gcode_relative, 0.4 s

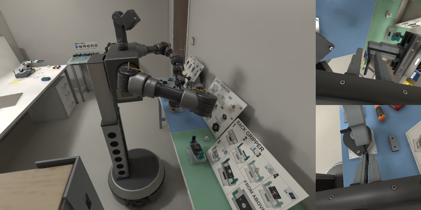R 445 0 167, 0 71 -71, 100 0 0, 4. L 445 43 195, 0 -71 -71, 1 -71 71, 25. Base. Camera 120 -1013 818, 10 83 -55, 99 -15 -4

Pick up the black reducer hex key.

T1 G91 G1 X0.0 Y0.0 Z0.0 A0.0 B0.0 C0.0 S0.0
T2 G91 G1 X0.3 Y-0.6 Z-0.3 A0.0 B0.0 C0.0 S0.0
